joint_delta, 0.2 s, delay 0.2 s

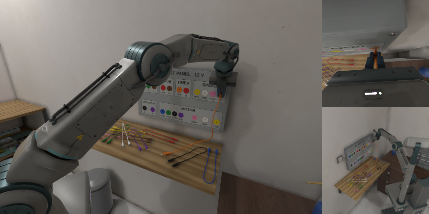R joints -8 45 7 45 10 63 -29, 786 185 309, 40 31 -86, 62 -79 0, 9. Torso joints 555. Base. Camera 212 -313 487, 42 84 -34, 90 -44 2

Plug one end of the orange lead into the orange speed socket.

R500500499500498506500515 B500500500
